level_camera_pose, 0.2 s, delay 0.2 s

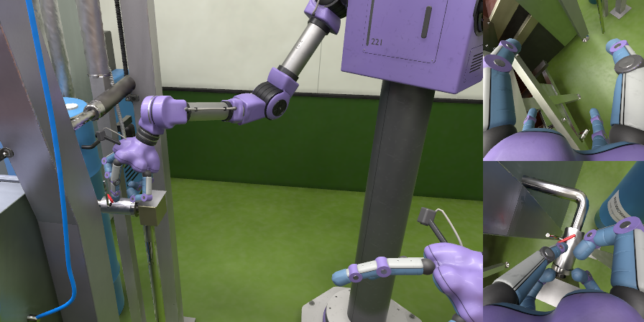R -349 584 965, -49 85 -18, 49 44 75, 15, tips 0 -1 179, 34 0 132, 0 35 132, -34 0 132. L 228 515 466, -73 68 11, 14 -1 99, 195, tips 0 110 179, 110 0 179, 0 -110 179, -110 0 179. Camera 1413, 0 44 90, 100 0 0
R413646491451585482549544575015t500500500i500500500m500500500r500500500 L557629366427568511514499599195t500500500i500500500m500500500r500500500

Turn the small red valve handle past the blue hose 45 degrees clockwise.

R414645492451585481548544575024t500492504m500499500
